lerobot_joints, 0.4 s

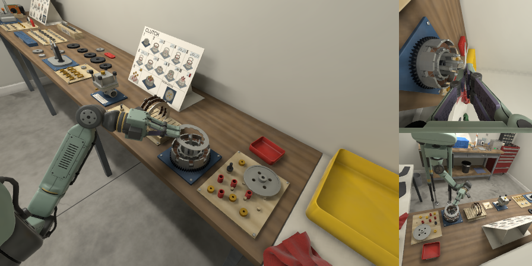R joints -107 33 64 129 87 74 -57, 647 146 123, 78 -58 -24, 19 -15 97, 2. Torso joints 619. Base. Camera 378 -246 547, 52 54 -66, 76 -64 8
{"j1.pos": -106.9, "j2.pos": 32.9, "j3.pos": 64.3, "j4.pos": 129.3, "j5.pos": 86.7, "j6.pos": 73.8, "j7.pos": -56.8, "grip.pos": 1, "t1.pos": 619.2, "forward.pos": 0.0, "left.pos": 0.0, "turn_left.pos": 0.0}

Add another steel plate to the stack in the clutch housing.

{"j1.pos": -110.1, "j2.pos": 28.3, "j3.pos": 67.7, "j4.pos": 128.6, "j5.pos": 89.0, "j6.pos": 75.5, "j7.pos": -52.9, "grip.pos": 0, "t1.pos": 619.2, "forward.pos": 0.0, "left.pos": 0.0, "turn_left.pos": 0.0}
